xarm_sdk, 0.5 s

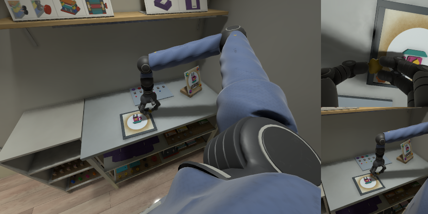R 631 -409 859, 1 -1 -100, 30 95 -1, 17, tips 0 -23 159, 15 18 160, -15 17 160. Camera 117 -63 1490, 54 -48 -69, -66 -75 0
arm.set_servo_cartesian([631.4, -408.9, 858.6, -179.5, 0.9, 162.6])
arm.set_gripper_position(97)
arm.move_thumb(0.0, -22.6, 158.7)
arm.move_index(15.2, 17.8, 160.4)
arm.move_middle(-15.2, 16.6, 160.5)

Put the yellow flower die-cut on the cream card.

arm.set_servo_cartesian([559.0, -351.7, 844.1, -179.9, -0.4, 162.1])
arm.set_gripper_position(13)
arm.move_thumb(0.0, -21.0, 157.8)
arm.move_index(15.2, 16.6, 159.4)
arm.move_middle(-15.2, 15.2, 159.6)
